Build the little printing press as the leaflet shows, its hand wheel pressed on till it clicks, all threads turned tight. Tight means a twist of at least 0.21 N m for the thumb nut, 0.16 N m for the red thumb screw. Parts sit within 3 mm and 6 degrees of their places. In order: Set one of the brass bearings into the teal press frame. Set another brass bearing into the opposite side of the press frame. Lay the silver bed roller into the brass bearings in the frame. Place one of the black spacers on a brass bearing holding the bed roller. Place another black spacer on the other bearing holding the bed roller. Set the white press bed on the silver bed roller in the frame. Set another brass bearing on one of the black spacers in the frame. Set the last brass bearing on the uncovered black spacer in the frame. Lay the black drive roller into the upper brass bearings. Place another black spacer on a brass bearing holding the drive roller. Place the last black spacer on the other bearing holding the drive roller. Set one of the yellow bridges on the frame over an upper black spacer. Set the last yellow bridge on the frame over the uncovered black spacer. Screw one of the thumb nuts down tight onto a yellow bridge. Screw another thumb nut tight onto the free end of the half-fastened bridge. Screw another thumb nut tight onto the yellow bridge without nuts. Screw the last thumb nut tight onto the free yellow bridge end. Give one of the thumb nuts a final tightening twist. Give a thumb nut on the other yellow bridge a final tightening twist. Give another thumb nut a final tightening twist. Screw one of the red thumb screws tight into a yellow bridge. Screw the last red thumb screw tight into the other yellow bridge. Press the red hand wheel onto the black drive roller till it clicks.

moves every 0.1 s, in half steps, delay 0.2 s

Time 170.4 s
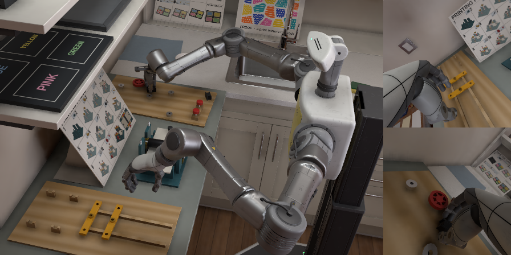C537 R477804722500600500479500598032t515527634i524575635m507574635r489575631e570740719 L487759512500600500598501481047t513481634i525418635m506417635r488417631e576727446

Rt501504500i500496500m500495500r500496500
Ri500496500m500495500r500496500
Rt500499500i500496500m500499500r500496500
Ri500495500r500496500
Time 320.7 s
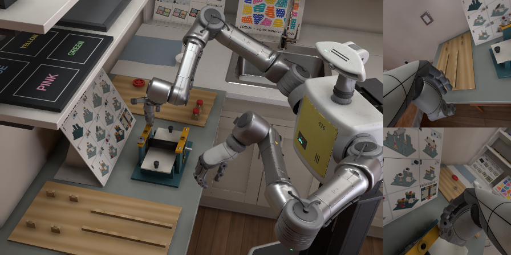C537 R484777620500600500488500599018t516533634i527568636m506565634r489547560e535693661 L537766530500600501596500529030t515472634i525426635m507427635r489426631e588730453

Rt501525491i497485495
Rt501526491m500493497
Rt501526491
Rt500516495i498491497m500496498
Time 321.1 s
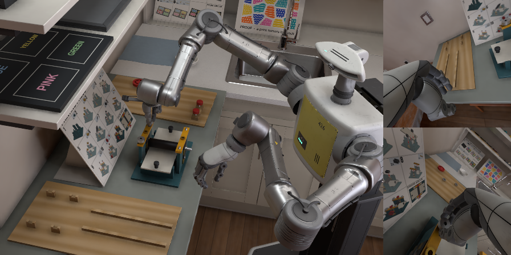C537 R484777620500600501511499599018t516533634i526568636m506565635r489547560e534694657 L537766530500600501596500529030t515472634i525426635m507427635r489426631e588730453

R499498502499500502500t500503500i500498500m500499500
Rt500499500i500501500m500501500
hold
Rt500500499i500501500m500501500
Ri500501500m500501500
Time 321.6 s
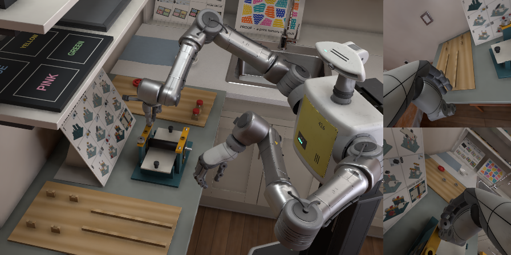C537 R484777620500600500511500599021t515531634i526570636m506566635r489547560e534694657 L537766531500600501596500529030t515472634i525426635m507427635r489426631e588730453

Rt500497500i500504500m500504500
Rt499495500i500505500m500508500r500498504
Rm501508500r500499505
Rt500498500i499501499m501504500r500499506
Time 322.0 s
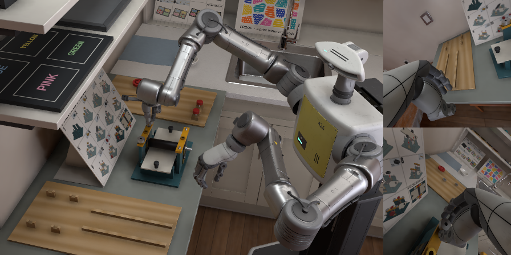C537 R483777620500600500511500599026t515529634i526572636m506570635r489547560e534694657 L537767531500600501596500529030t515472634i525426635m507427635r489426631e588730453

R503496499500484500500m501500500r500499506
R503498499500446500500t500501500
R504498500500416500500r500498504e520494548
R506498501500402500500r500499502
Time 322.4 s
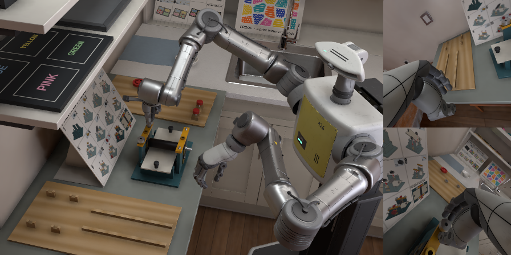C537 R483777620500600500501500600033t515526634i525574635m507575635r489545569e534694658 L537767530500600501596500529030t515472634i525426635m507427635r489426631e588730453

R506498501500400500500
R504498500498400499500e537510584
R503500502497400501500
R503500502497400501500e548520589
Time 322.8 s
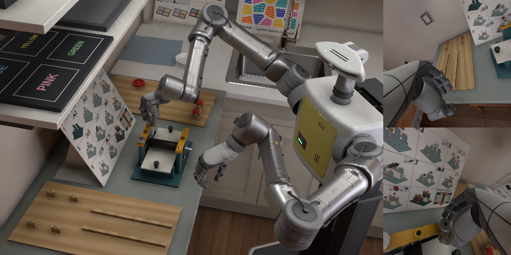C537 R484777620501600501435499576032t515527634i525574635m507575635r489543571e540693671 L537766531500600501596500529030t515472634i525426635m507427635r489426631e588730453

R503498502497404501500
R504496500497416501500
R502498501497436501500t500502500i500499500m500498500
R502498501497466501500t501505500i500495500m500494500
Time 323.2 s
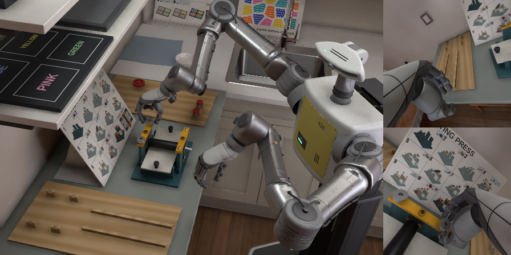C537 R484777620500600501401500515032t515527634i525574635m507575635r489544571e549697689 L537766531500600501596500529030t515472634i525426635m507427635r489426631e588730453

Rt501508500i500492500m500491500
Rt501503500i500496500m500496500
Rt500499500i500499500m499500500
Rt501510497i499495498m499496498r500500499
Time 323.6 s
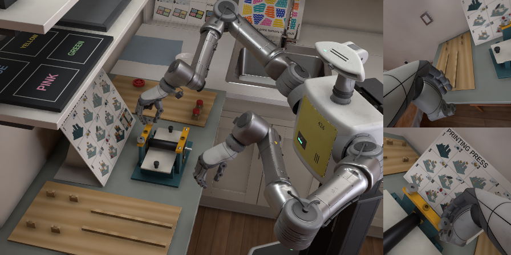C537 R484777620500600501400500493022t515531634i526570636m507568635r489544571e554699696 L537767531500600501596500529030t515472634i525426635m507427635r489426631e588730453

Rt502524492i498488496m499489495r500500497
Rt503528490i498485495m500487494r500500497
R501496498500508500500t502522492i498487496m500491496r500500497
R501496498500530500500t502523492i498486496m500491497r500500497e480488471
